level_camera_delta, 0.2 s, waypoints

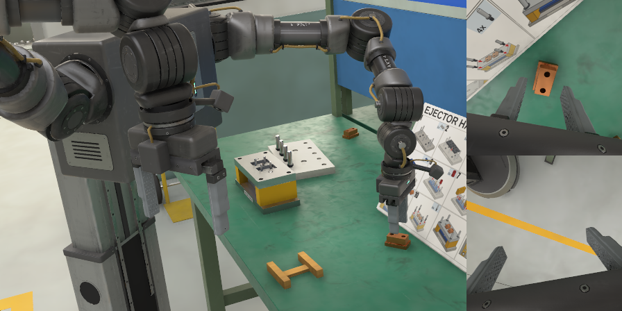R -104 347 711, 0 100 0, 80 0 -60, 110. L 305 690 1256, 0 100 0, -55 0 -84, 47. Base. Camera 1568, -4 36 93, 99 11 0

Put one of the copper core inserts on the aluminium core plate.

R500500500 L499509500 B500500500
